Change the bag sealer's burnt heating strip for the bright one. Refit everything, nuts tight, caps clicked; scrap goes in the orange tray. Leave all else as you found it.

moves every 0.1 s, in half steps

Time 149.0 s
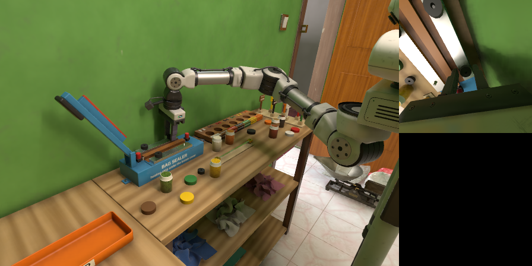C524 R471606462492599508440488579034e564550475

hold
hold
hold
hold
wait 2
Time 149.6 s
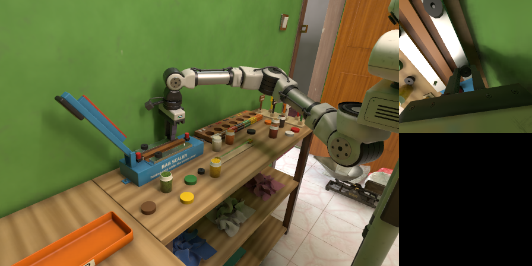C524 R471606462492599508440488579025e564550475

R500500500504450495500e500500500
R500500500508402490500
R500500500510384489500e500512504
R500500500509384488500
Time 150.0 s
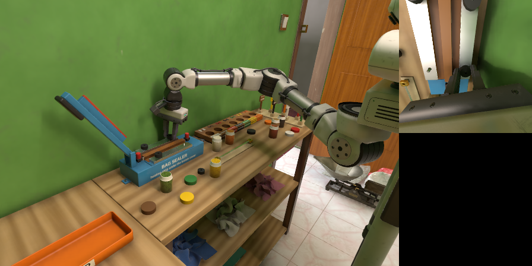C524 R471606462491599509406489532025e564552476

R500500500509382488500e499510503
R498500501512382488500
R498500501512382488500e498508501
R498500501510382489500
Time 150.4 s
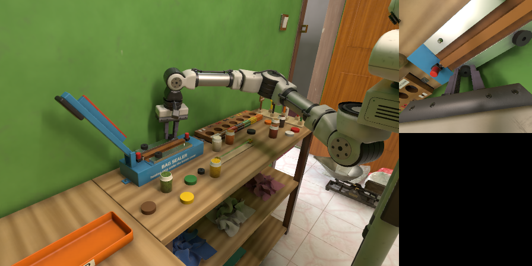C524 R471606462491599509415497447024e564554477

R497500499510382489500e498508501
R499500498512384488500
R499498498513384487500e495504499
R499500498513382487500
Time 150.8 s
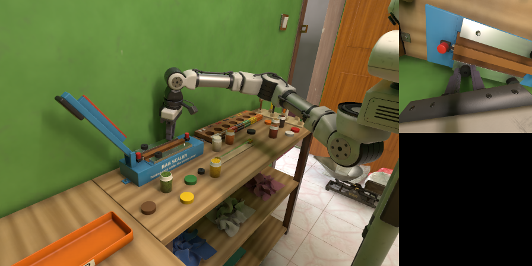C524 R471606463490599506487505401024e564557477

R499500498514380489500e496498498
R499500498514382489500
R499498498514382489500
R499498498513382490500e497502499
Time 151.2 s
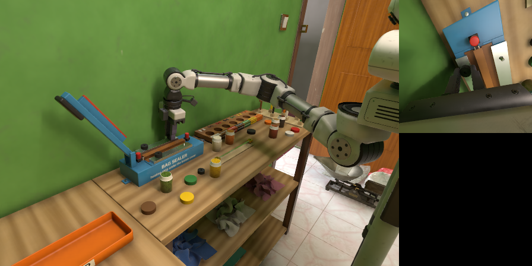C524 R471606463491599507569511429024e563558477

R499500498513382490500
R499500498511390491500e500502500
R498500497507432496500
R498500497502476499500
